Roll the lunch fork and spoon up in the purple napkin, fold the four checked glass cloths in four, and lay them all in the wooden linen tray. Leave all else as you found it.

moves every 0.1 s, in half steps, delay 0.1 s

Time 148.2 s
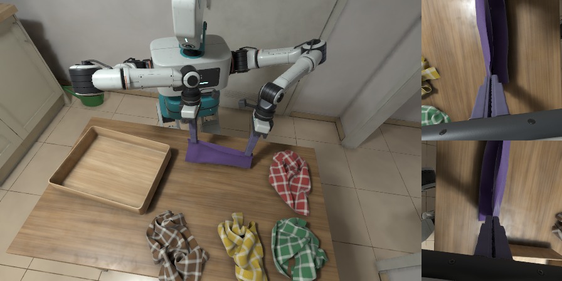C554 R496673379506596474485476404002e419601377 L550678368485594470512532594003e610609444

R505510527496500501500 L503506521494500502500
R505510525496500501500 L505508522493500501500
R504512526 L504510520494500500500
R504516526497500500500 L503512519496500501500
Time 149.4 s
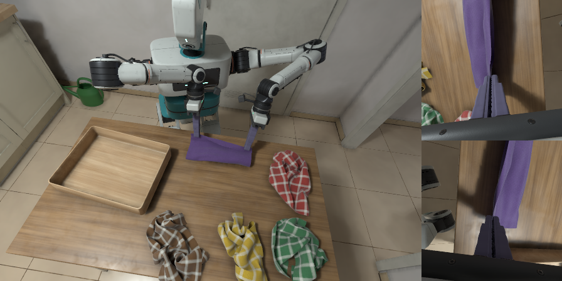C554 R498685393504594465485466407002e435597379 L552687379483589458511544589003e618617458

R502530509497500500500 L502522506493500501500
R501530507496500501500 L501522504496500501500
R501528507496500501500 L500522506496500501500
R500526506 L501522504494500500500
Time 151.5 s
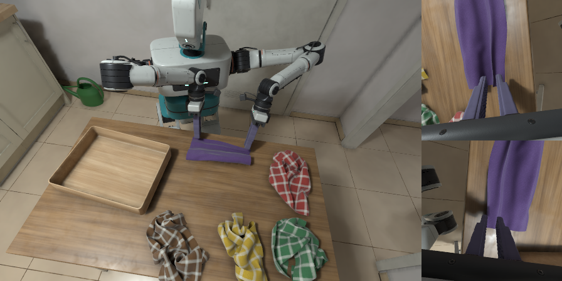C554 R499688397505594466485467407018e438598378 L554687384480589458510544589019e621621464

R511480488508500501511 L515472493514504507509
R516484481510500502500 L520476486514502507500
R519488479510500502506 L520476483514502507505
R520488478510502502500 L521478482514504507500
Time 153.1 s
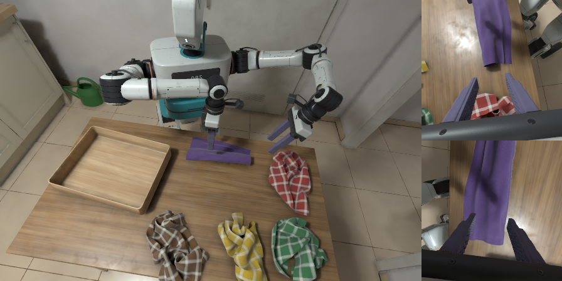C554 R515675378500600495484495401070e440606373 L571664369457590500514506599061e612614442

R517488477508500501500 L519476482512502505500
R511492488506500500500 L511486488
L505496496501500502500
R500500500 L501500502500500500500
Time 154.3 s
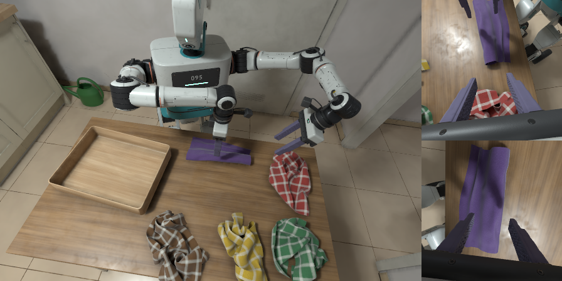C554 R521679374499600500486500401073e447611372 L575660367454588507516500599061e608612436

R519534497500498500500
R516534500500498500500
R512534498499498498500
R509536498
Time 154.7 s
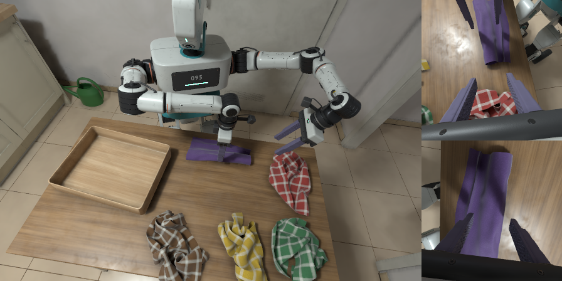C554 R524686373499600500488500401073e450615372 L575660367454588507516500599061e608612436

R506536500
R503536500
R500534500
R500520500
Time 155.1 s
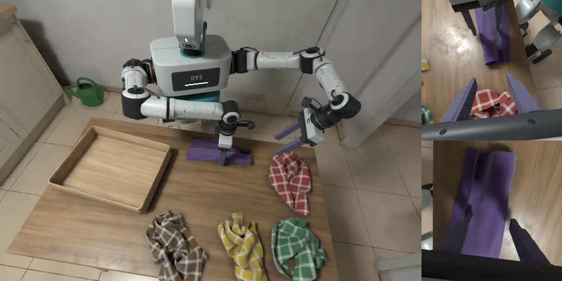C554 R526694373500600500488500401073e451619371 L575660367454588507516500599061e608612436

R500506500
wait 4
R500502500
hold
R500500500
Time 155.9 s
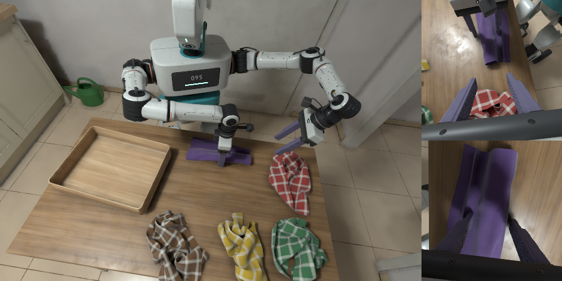C554 R525696373500600500488500401073e451619370 L575660367454588507516500599061e608612436

hold
R500500500500500500496
hold
hold
hold
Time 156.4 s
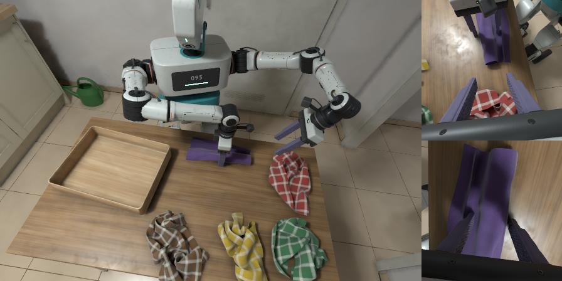C554 R525696373500600500488500401069e451619370 L575660367454588507516500599061e608612436

R500500500500500500496
hold
R500500500500500500497
R500502500
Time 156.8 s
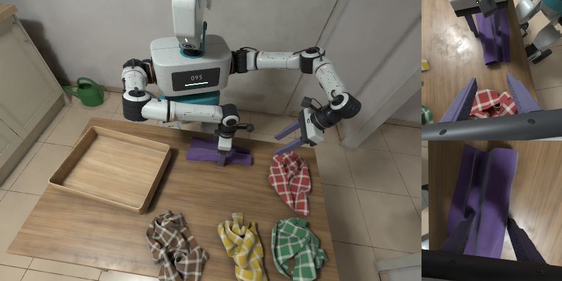C554 R525696373500600500488500401062e451619370 L575660367454588507516500599061e608612436

R500502500500500500496
R500500500
R500500500500500500497
hold
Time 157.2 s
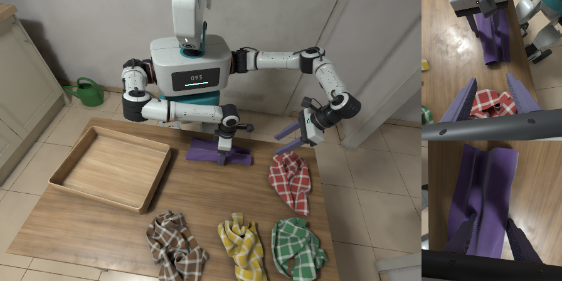C554 R525696373500600500488500401055e451619370 L575660367454588507516500599061e608612436

hold
R500502500
R500502500500500500496
hold
R499502498500500500497
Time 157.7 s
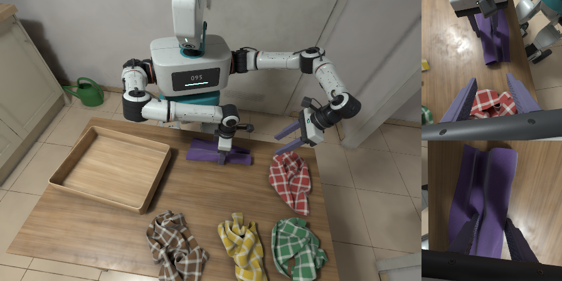C554 R526696373500600500488500401051e451619370 L575660367454588507516500599061e608612436

hold
hold
R500502500
R500502500500500500496
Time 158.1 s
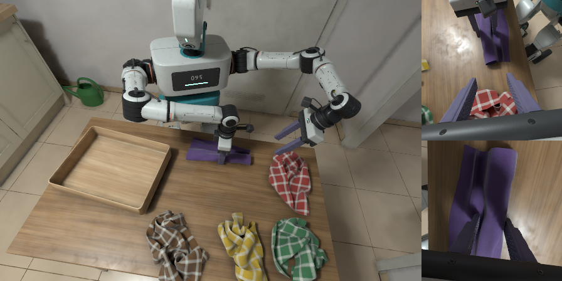C554 R525696373500600500488500401048e451619370 L575660367454588507516500599061e608612436

hold
hold
hold
hold
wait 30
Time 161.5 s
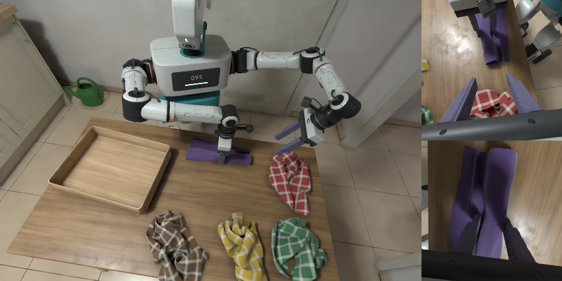C554 R525696373500600500488500401044e451620370 L575660367454588507516500599061e608612436

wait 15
R500504500498500501496
R500502500
hold
hold
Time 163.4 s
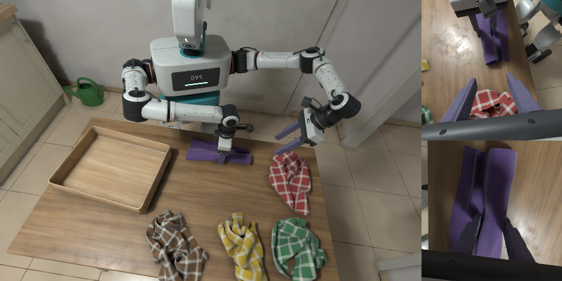C554 R525696373500600500488500401044e451619370 L575660367454588507516500599061e608612436

hold
R500502500500498500497
hold
hold
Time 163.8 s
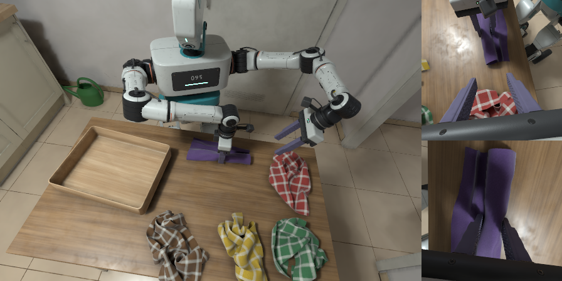C554 R525696373500600500489500401038e451620370 L575660367454588507516500599061e608612436

R500500500500500500496
hold
R500502500500502500497
hold
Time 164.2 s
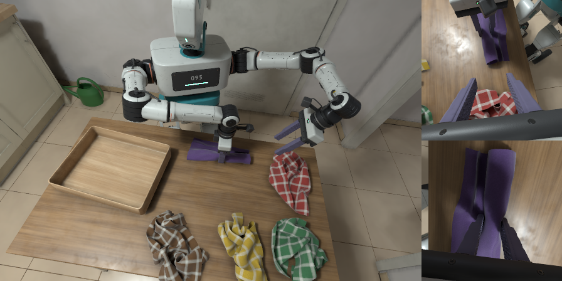C554 R525696373500600500489500401031e451620370 L575660367454588507516500599061e608612436

hold
hold
R499502498498498501496
hold
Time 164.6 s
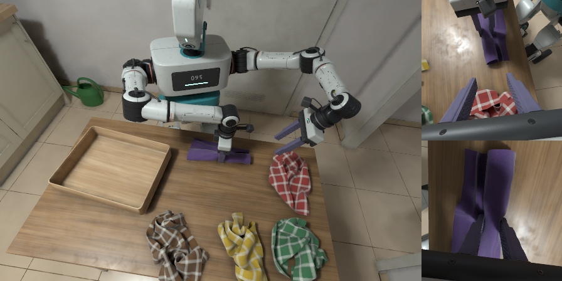C554 R525696373500600500489500401027e451620370 L575660367454588507516500599061e608612436

R502502499500500500497
hold
R500502500500500500496
hold
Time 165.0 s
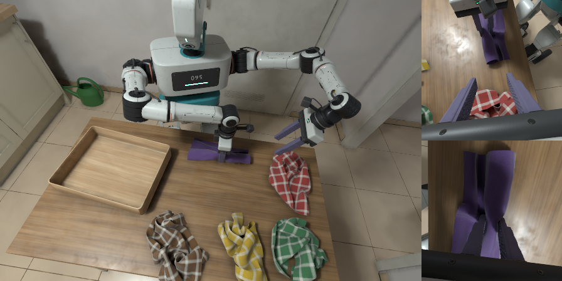C554 R525696373500600500489500401020e451620370 L575660367454588507516500599061e608612436

hold
hold
hold
hold
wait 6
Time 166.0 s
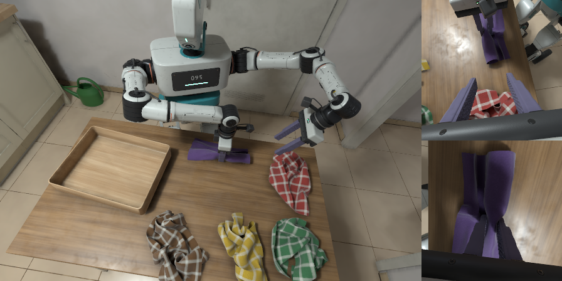C554 R525696373500600500489500401020e451620370 L575660367454588507516500599061e608612436

hold
hold
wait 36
R500504500500500500497
R500504500500500500509
